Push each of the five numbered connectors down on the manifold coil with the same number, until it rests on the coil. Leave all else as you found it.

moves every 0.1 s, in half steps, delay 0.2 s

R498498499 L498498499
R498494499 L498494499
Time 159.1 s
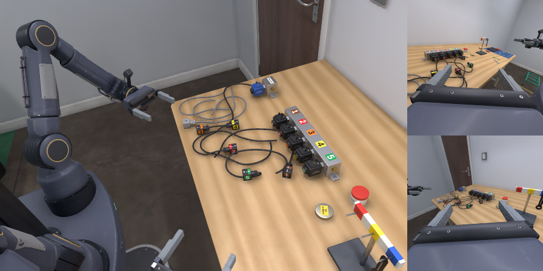C543 R479646323549508587587501451110e409578291 L440661455580509441441489420110e360589467

R498480499e499482502 L498480499e498482499
R498462499e499464502 L498462499e498464499
R498450499e497452501 L497450501e498452499
R497450501e497454501 L497450501e499452497
R496456500e501456498 L498456499e502456501
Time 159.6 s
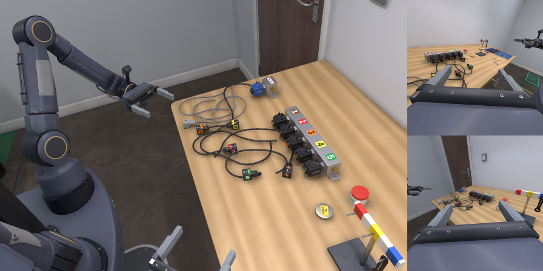C543 R479640323549508587587501451110e408572291 L440655455580509441441489420110e360583466

R497474498e509468496 L498472499e505470508
R498490499
hold
hold
hold
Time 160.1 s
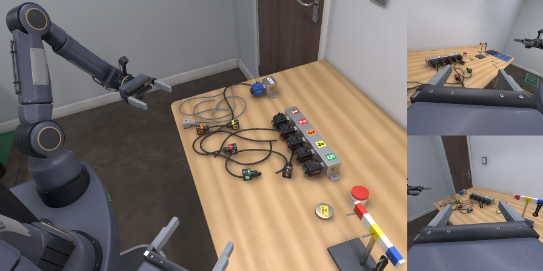C543 R479634323549508587587501451110e409565291 L440649455580509441441489420110e360577467

hold
R501502506498498499460
R504510517496496502460
R511524543490492505460
R518538568486488507500
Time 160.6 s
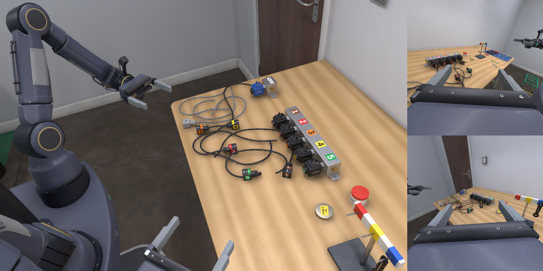C543 R479634324548509587587500451110e409565291 L440649455580509441441489420110e360577467

R522546585483484508500
R524548589480484509460
R526550590479482508460
R524550589479482508500
R524550589477484507500
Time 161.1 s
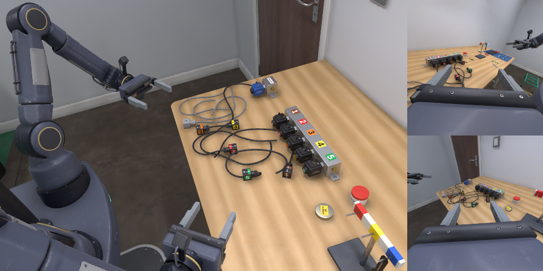C543 R486646345535526590593501464057e419568291 L440649455580509441442489420110e360577467

R526550590477484507500
R526550590478482505500
R527550588478482505500
R525548587479484503500
R525548587477484502500
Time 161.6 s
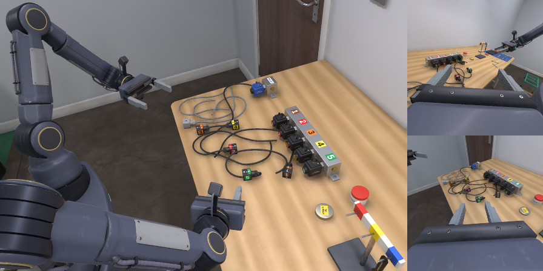C543 R492658366520543588598500478046e431572295 L440649455580509441442489420110e360576467

R526550585477484502500
R528550587477482502500
R528550587478482500500
R526548585477484499500
R523550576479486499500
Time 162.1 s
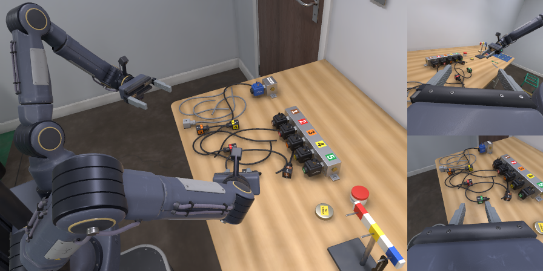C543 R500673391504561579600500496046e450582315 L440649455580509441442489420110e360576467

R517548563484488499500
R511544538491492499500
R506534513496498500500
R502520501
R499510497
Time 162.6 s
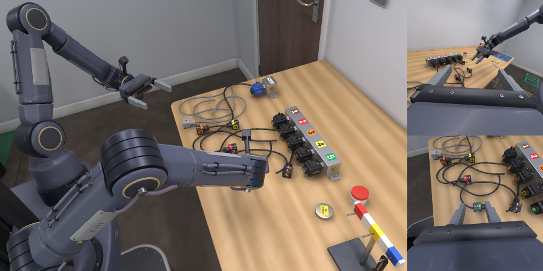C543 R504685405497571571600500505046e457591330 L440649455580509441442489420110e360576467

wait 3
R498498499
hold
R497496498
hold
hold
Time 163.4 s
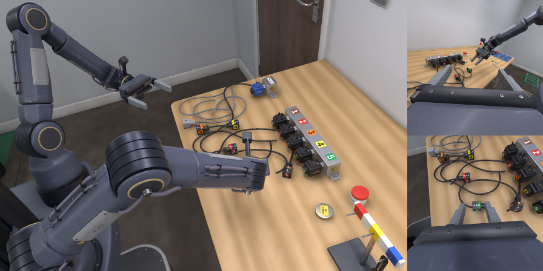C543 R504686405497571571600500504046e458591331 L440649455580509441441489420110e360576467

hold
R500506500500500500497
R500514500500500500496
R501526503
R501534506
R501540506
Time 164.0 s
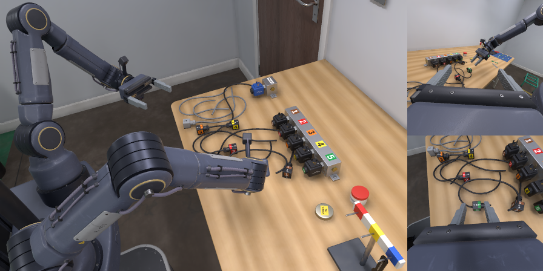C543 R504688405497571570600500504042e458592331 L440649455580509441441489420110e360576467

R501542506
R500536504
R498528506
R498520503
R497514501
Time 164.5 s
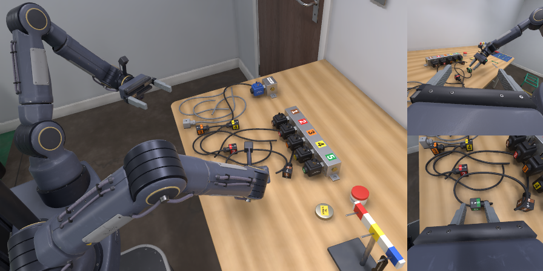C543 R505699407497571570600500504042e463600333 L440649455580509441441489420110e360576467

hold
R498500499
hold
R498498499500502500460
R499500497500502500460
R499498497500500500460
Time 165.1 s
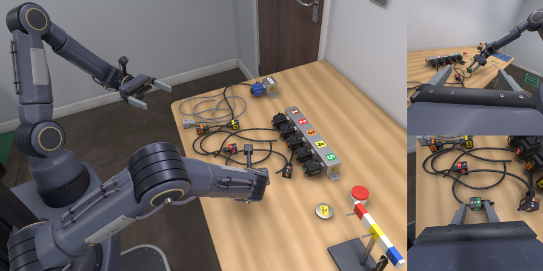C543 R505700407497571570600500504042e464601333 L440649455580509441441489420110e360576467

hold
R498498499500500500468
hold
R497498501
R498486499
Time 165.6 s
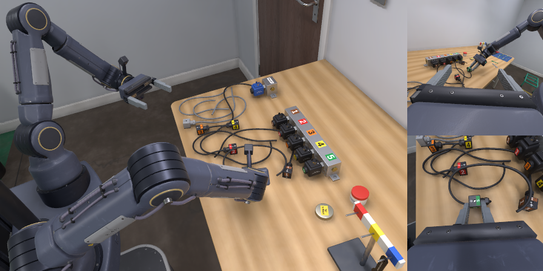C543 R505700407498571570600500503027e464601333 L440649455580509441441489420110e360576467

R501468498
R498442499
R498422499
R497416498
R498424499
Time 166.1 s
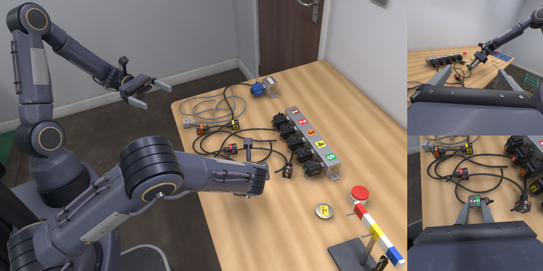C543 R505692407498571570600500503027e462597333 L440649455580509441441489420110e360576467

R500444500
R501466498
R498486499
hold
R498498499
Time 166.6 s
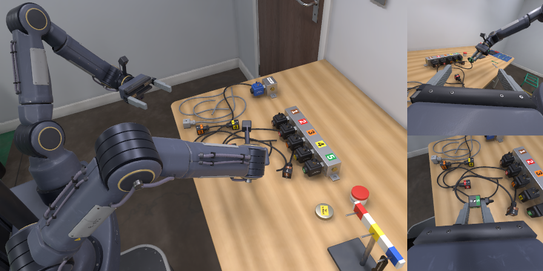C543 R505678407498571570600500503027e455588332 L440649455580509441441489420110e360576467

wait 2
R497498493501506498500
R496496491501514498500
R493494481500530500500
R490492475499544502500
R487490468497554501500
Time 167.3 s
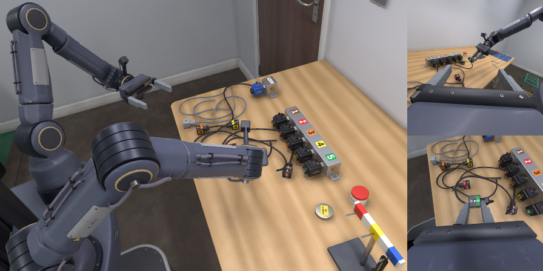C543 R504678407501571571600499499027e454586331 L440649455580509441441489420110e360576467

R487490468497558501500
R487492468497558501500
R489494469497558501500
R491496470497556501500
R490498467496558502500
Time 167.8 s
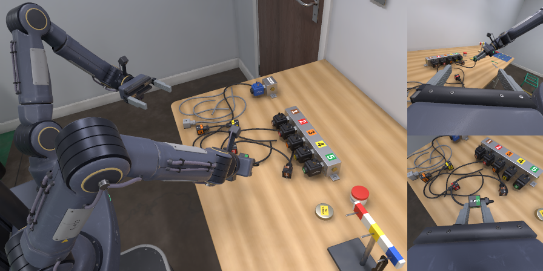C543 R502676400531572562589500455027e445577325 L440649455580509441441489420110e360576467

R492496469497558501500
R491496473497558501500
R493500474499556502500
R493502474499558502500
R495502475499558502500
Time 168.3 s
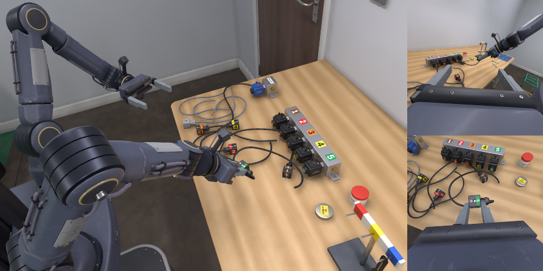C543 R500675392556574537556500417027e444576320 L440649455580509441441489420110e360576467

R496504476499558502500
R498508477499558502500
R498510477499558502500
R500510478499556502500
R501512479501556503500
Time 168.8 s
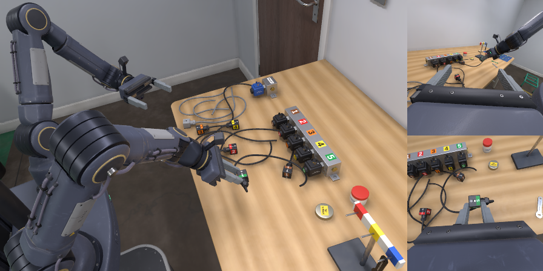C543 R499677386566575505508500400027e444577330 L440649455580509441441489420110e360576467

R503514481501558503500
R503518481501558503500
R503520481501556503500
R506520480501558503500
R507520481502558501500
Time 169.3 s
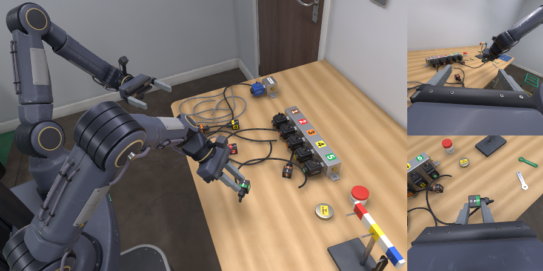C543 R499681381556577470453499412027e449585344 L440649455580509441442489420110e360576467

R507522481502558501500
R507524481502558501500
R507524481502556501500
R508526479502556501500
R510526480502554501500
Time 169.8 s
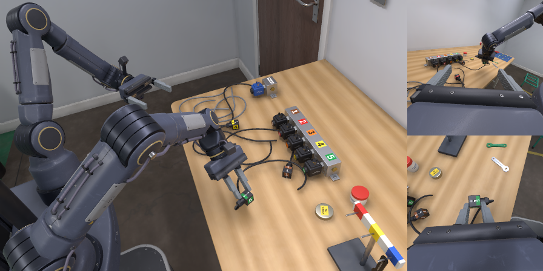C543 R501687377533579448416499446027e455595351 L440649455580509441442489420110e360576467

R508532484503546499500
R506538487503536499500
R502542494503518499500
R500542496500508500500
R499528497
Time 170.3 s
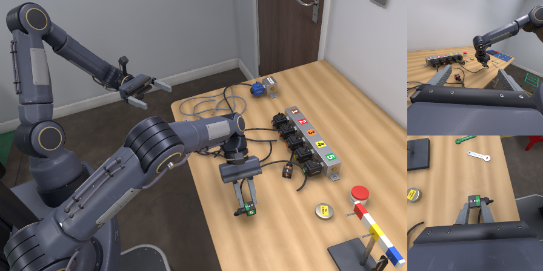C543 R503694374511580440402499481027e459605354 L440649455580509441442489420110e360576467

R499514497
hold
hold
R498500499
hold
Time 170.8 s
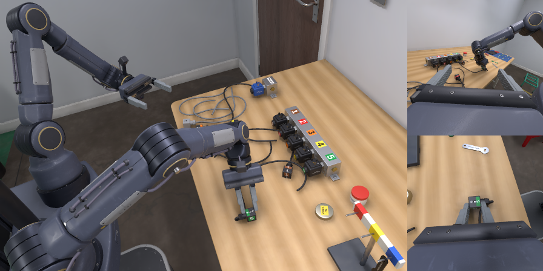C543 R503701373509579440401499485027e461610355 L440649455580509441441489420110e360576467

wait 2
R499492497
R499480497
R498454499502496501500
R496428500500492500500
R496406500500488500500
R496398500500488500500
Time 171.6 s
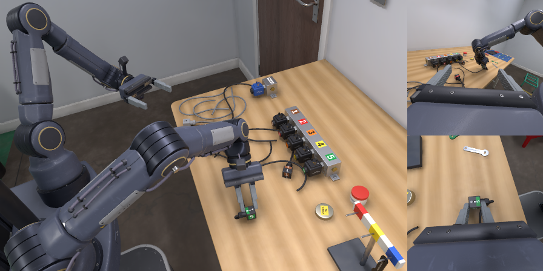C543 R503697373509580440401499484027e460607354 L440649455580509441441489420110e360576467

R497392498500488500500
R496394500500488500500
R497392498500486500500
R496396500500486500500
R496396500498486499500
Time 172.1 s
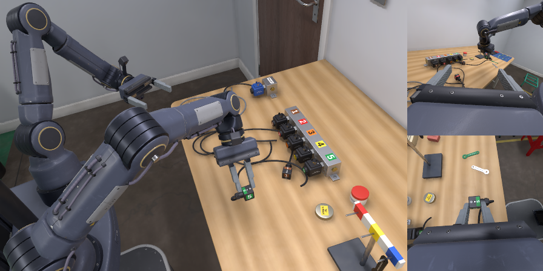C543 R502671374516580442404499473027e453592348 L440649455580509441441489420110e360576467

R497402501498488499500
R498426499500492500500
R498458496500496500500
R498482496
R498494499
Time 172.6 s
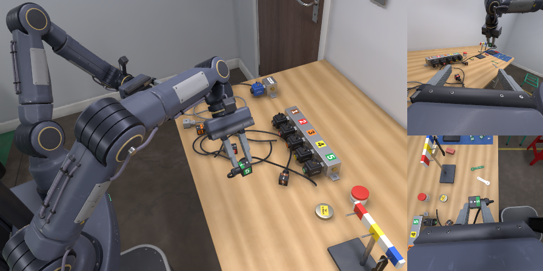C543 R502647374522580444407499462027e446582343 L440649455580508441441489420110e360576467

hold
hold
hold
hold
hold
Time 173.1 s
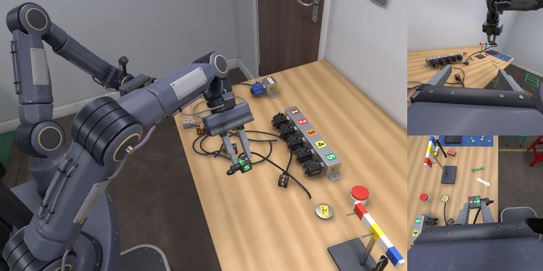C543 R502645374523580444408499462027e446582343 L440649455580509441441489420110e360576467

R499500497
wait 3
R494492491500498500500
R486482484
R473464471
R458452459
R443458440500502500500
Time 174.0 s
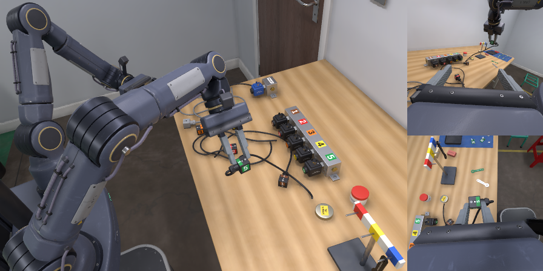C543 R499642372523580444408499461027e444579340 L440649455580509441441489420110e360576467

R435478427500504500500
R429494419500506500500
R423502415500506500500
R425504417499506502500
R429504421499506502500
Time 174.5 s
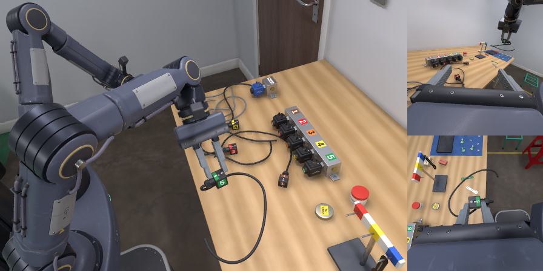C543 R485637356523580444407500463027e434570326 L440649455580509441441489420110e360576467

R448504441
R467502462
R486500484
R494500494500502500500
hold
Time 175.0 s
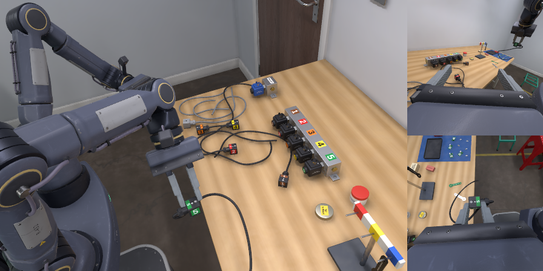C543 R472638342521580443406499465027e422564312 L440649455580509441441489420110e360577467

hold
R498498499
hold
hold
hold
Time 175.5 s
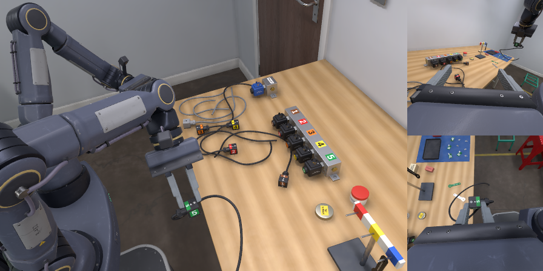C543 R472638342520580443406499466027e422564312 L440649455580509441441489420110e360576467

hold
hold
hold
hold
hold
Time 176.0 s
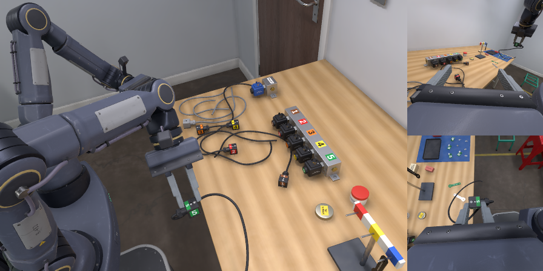C543 R472638342520580443406499466027e422564312 L440649455580509441441489420110e360576467

hold
hold
hold
hold
hold
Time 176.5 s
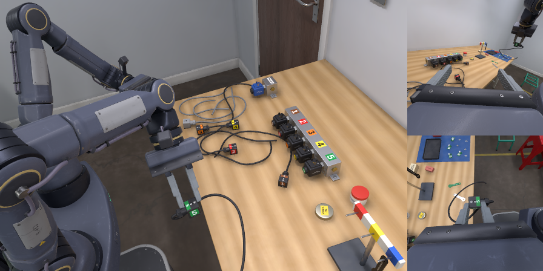C543 R472638342520580443406499466027e422564312 L440649455580509441441489420110e360576467

hold
hold
hold
R502504508500496500500
R508510521500492500500
